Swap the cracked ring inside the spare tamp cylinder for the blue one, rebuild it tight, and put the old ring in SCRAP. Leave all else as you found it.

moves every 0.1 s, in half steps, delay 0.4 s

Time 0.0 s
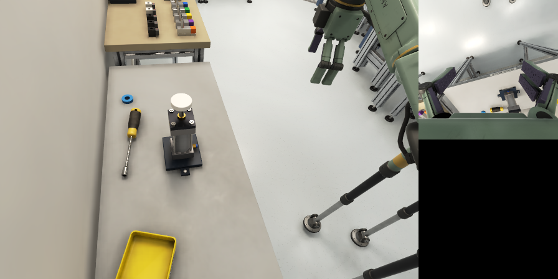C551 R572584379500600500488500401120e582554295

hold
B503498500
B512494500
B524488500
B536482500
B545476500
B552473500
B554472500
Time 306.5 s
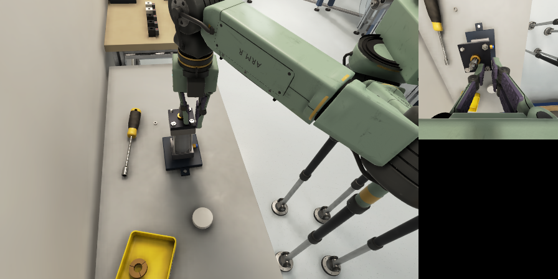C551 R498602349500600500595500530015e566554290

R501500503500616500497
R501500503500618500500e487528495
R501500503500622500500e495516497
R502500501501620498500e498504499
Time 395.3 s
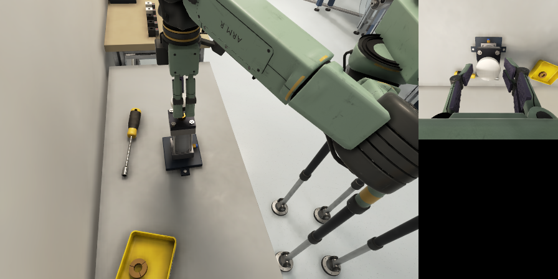C551 R491591353500600500519500402063e558552295

R554468509e532480495
R577480514e535498482
R592488518e538508475
R592494518e535512478
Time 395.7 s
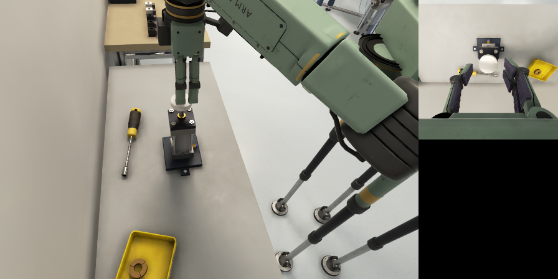C551 R495581353500600500519500402063e560547297

R584496516e528514481
R561498513e520508488
R541500508e515500494
R520500504
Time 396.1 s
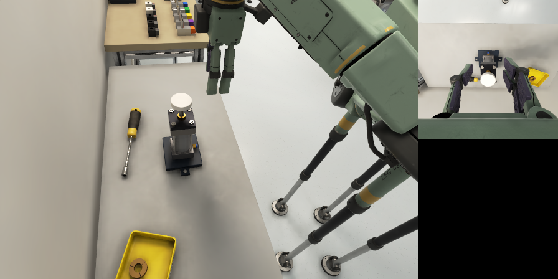C551 R514578357499600500519500402063e569548292

R506500501
hold
hold
hold
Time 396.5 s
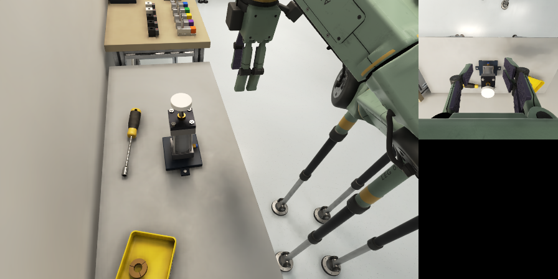C551 R523577359499600500519500402063e572549290

hold
hold
hold
hold
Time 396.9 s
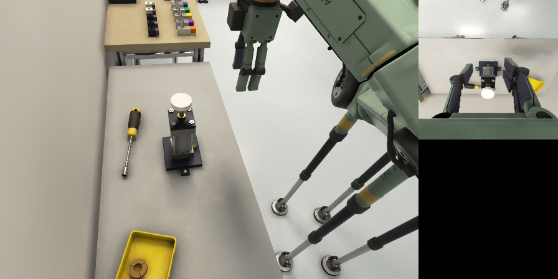C551 R523577359500600500519500402063e573549290

hold
hold
hold
hold
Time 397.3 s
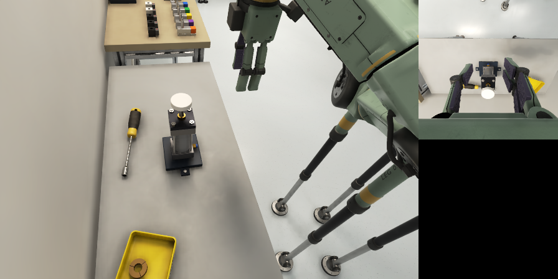C551 R523577359500600500519500402063e572549290

hold
hold
hold
hold
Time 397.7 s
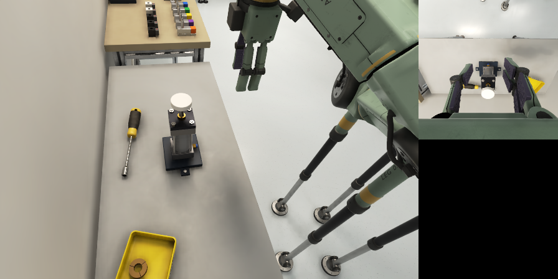C551 R523577359500600500519500402063e572549290

done
